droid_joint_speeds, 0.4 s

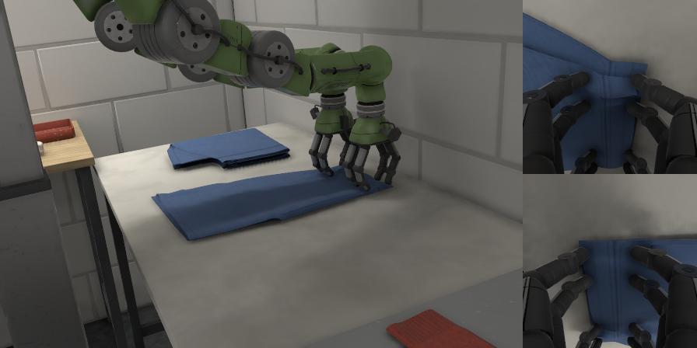R joints -14 28 27 30 149 102 -18, 602 -68 19, 0 0 -100, -100 -1 0, 44, tips 18 -30 147, 18 30 146, -18 30 146, -18 -30 147. L joints -15 27 21 39 146 106 -18, 596 63 19, 0 0 -100, 100 1 0, 44, tips 18 30 147, 18 -30 147, -18 -30 147, -18 29 146. Torso joints 766. Base. Camera -105 -977 452, 41 85 -33, 88 -46 -9

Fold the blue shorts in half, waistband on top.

[0.00, -0.07, 0.06, 0.04, -0.02, 0.04, -0.01, 0.75, 0.001, 0.019, 0.000, 0.000, -0.013, 0.000, 0.000, -0.016, 0.001, 0.000, 0.018, 0.000, -0.01, -0.06, 0.05, 0.05, -0.02, 0.04, -0.01, 0.76, 0.000, -0.019, -0.002, 0.000, 0.017, -0.001, 0.000, 0.016, 0.000, 0.000, -0.014, 0.000, 0.000, 0.000, 0.000, 0.000]
